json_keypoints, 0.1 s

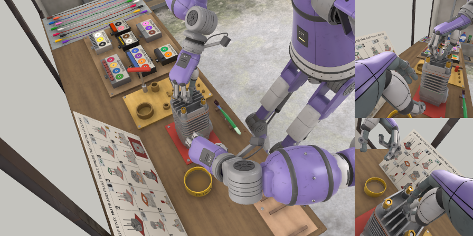R 463 -2 221, 5 6 -100, 90 44 7, 13, tips 15 33 124, 25 62 126, 6 59 125, -10 43 55. L 487 178 213, -40 -48 -78, -64 76 -13, 49, tips 15 -15 124, 24 -78 126, 6 -79 125, -10 -41 66. Base. Camera 678 537 891, -18 -57 -80, -89 43 -11
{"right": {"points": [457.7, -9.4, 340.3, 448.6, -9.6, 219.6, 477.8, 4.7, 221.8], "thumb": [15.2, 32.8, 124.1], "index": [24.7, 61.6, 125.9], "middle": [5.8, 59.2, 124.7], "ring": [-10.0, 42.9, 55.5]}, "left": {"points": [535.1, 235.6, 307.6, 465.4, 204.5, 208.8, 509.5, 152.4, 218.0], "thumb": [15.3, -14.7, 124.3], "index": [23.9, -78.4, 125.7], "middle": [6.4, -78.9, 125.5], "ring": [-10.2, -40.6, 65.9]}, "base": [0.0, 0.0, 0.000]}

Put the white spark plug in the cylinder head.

{"right": {"points": [455.8, -5.8, 340.5, 454.0, -2.3, 220.1, 474.5, -2.4, 221.5], "thumb": [19.4, 48.1, 119.5], "index": [21.6, 48.3, 121.4], "middle": [5.8, 56.3, 123.5], "ring": [-10.0, 42.7, 55.9]}, "left": {"points": [535.4, 235.5, 307.6, 465.6, 204.4, 208.8, 509.7, 152.4, 218.1], "thumb": [15.3, -14.2, 124.3], "middle": [6.4, -78.9, 125.6], "ring": [-10.2, -40.8, 65.3]}, "base": [-0.2, -0.1, 0.000]}
